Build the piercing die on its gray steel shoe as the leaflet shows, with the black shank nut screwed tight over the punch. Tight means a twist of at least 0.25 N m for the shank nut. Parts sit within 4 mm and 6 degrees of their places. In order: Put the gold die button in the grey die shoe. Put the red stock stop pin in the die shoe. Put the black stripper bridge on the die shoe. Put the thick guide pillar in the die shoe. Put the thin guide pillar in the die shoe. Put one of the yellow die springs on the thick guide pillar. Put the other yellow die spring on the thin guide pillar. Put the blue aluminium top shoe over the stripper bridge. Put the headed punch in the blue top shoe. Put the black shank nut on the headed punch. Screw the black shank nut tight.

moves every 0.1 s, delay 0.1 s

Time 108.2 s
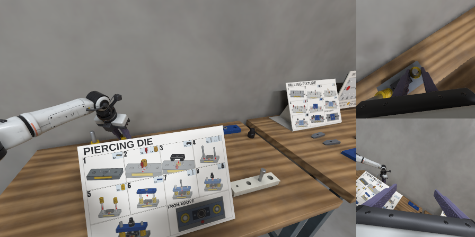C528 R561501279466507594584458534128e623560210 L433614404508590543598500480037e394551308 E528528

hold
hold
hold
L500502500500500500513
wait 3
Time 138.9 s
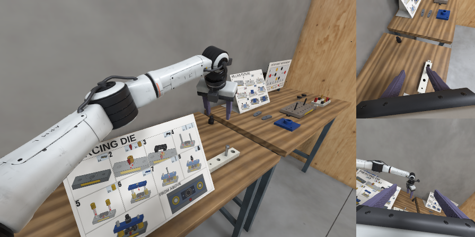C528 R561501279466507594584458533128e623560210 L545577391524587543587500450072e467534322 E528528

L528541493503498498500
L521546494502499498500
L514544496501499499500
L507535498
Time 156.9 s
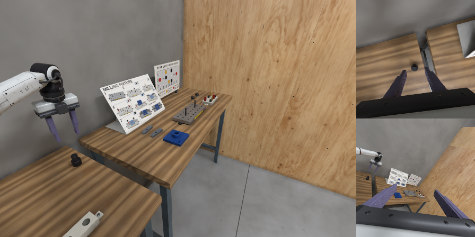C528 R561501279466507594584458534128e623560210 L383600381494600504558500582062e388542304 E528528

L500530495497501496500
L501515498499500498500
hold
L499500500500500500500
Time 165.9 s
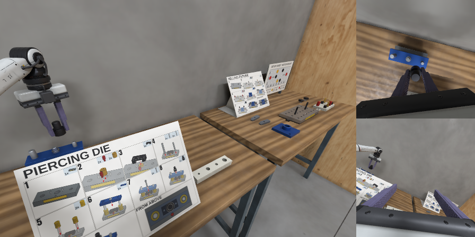C528 R561502279466507594584458534128e623561210 L380586372500600499557500582037e385540300 E528528

L483524497
L493513498
hold
hold
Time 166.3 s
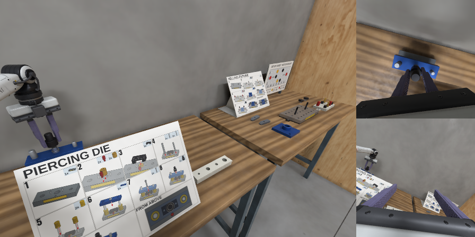C528 R561502279466507594584458534128e623561210 L373595371500600500557500582037e383542298 E528528

hold
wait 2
L501499501
hold
hold
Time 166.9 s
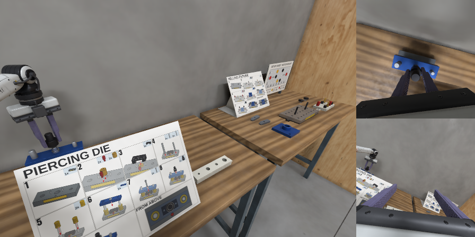C528 R561502279466507594584458534128e623561209 L373595371500600500557500582037e383542298 E528528

hold
L500503499
L499508499
L499509499
L500508500
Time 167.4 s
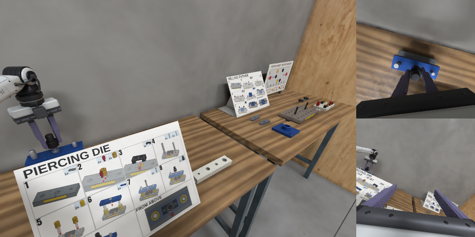C528 R561502279466507594584458534128e623561209 L373598371500600500557500582037e383542298 E528528

L500507500
L500507500
L500507499
L500506500
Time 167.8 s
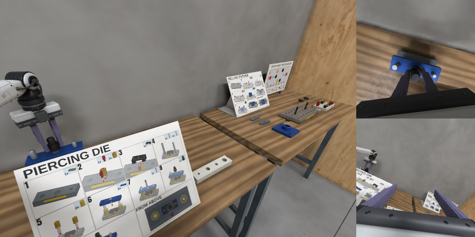C528 R561502279466507594584458534128e623561210 L373601371500600499557500582037e382543297 E528528

hold
hold
hold
L500501500500521500500
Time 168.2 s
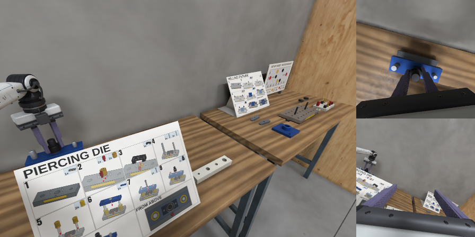C528 R561502279466507594584458534128e623561210 L373602371500600500560500580037e382543297 E528528

L500501500500542500500
L500501500500550500500
L500501500500550500500
L500501500500550500500
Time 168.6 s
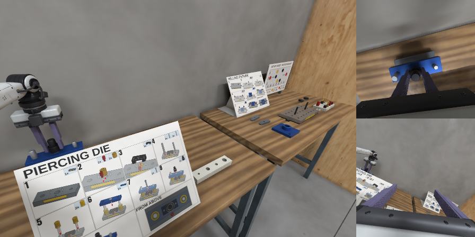C528 R561502279466507594584458534128e623561210 L373602371500600500596500527037e382543297 E528528

L501501500500551500500
L501501500500551500500
L501501500500551500500
L501501500500551500500
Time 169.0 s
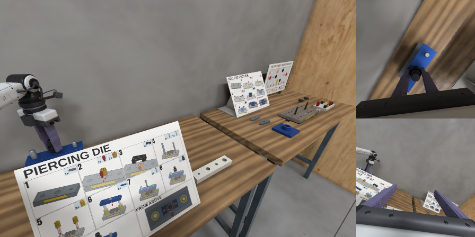C528 R561502279466507594584458534128e623561210 L373602371500600500583500445037e382543297 E528528

L501501500499550500500
L501501500499550500500
L501501500500551500500
L501501500500551500500
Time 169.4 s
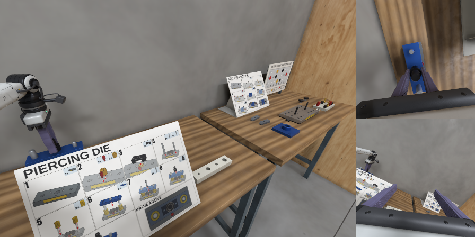C528 R561502279466507594584458534128e623561210 L373602371500600500531500405037e382543297 E528528

L501501500499551500500
L501501500499551500500
Re500499500 L501501499499550500500e499496499
L501501499500550500500
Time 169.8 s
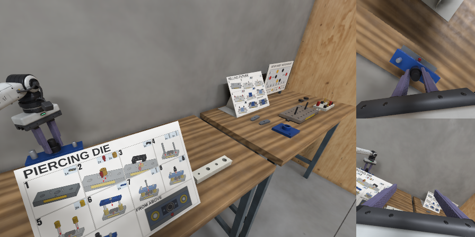C528 R561502279466507594584458534128e623561210 L373602371500600500457500410037e382543297 E528528

L501501499499551500500
L501501499499551500500
L501501499499547500500
L501501499499529500500
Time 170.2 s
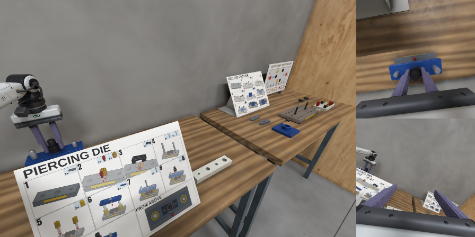C528 R561502279466507594584458534128e623561210 L373602371500600501407500463037e382543297 E528528

L501501499499510500500
hold
hold
L501501499499500500515
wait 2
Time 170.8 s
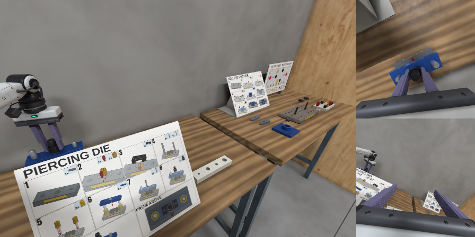C528 R561502279466507594584458534128e623561210 L373602371500600500404500472037e382543297 E528528

hold
hold
hold
L499500500500488500500
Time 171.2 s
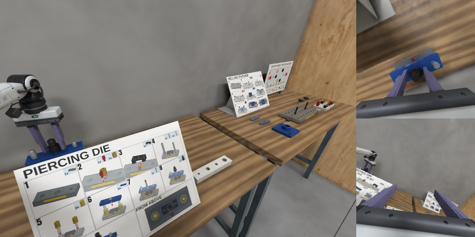C528 R561502279466507594584458534128e623561210 L373602371500600500405500470052e382543297 E528528

L500500500500468500500
L500500500500454500500
L500500500500449500500
L500500500500448500500
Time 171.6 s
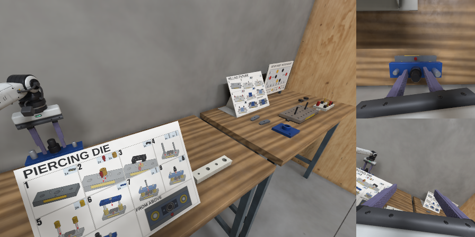C528 R561502279466507594584458534128e623561210 L373602371500600500437500422052e382543297 E528528

L500500500500449501500
L500500500500449501500
L500500500501449500500
L500500500501449500500
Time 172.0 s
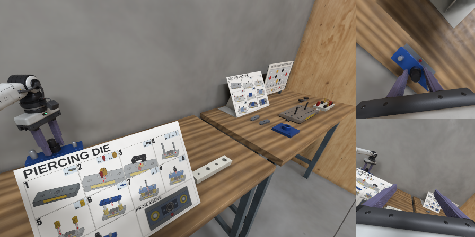C528 R561502279466507594584458534128e623561210 L373602371499600500510500401052e382543297 E528528

L500500500500449500500
L500500500500449500500
L500500500501449500500
L500500500501449500500
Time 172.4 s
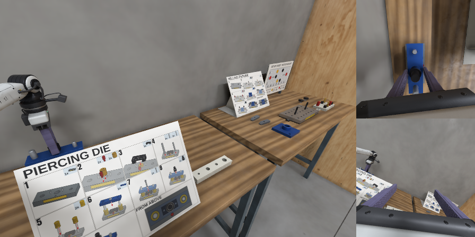C528 R561502279466507594584458534128e623561209 L373602371499600500577500436052e382543297 E528528

L500500500500449500500
L500500500500449500500
L500500500500449500500
Re500499500 L500500500500448500500e499496499
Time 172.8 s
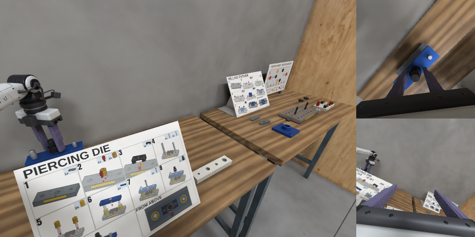C528 R561502279466507594584458534128e623561210 L373602371500600499600500508052e382544297 E528528

L500500500500448500500
L500500500501449500500
L500501500500449500500
L500500500500449500500
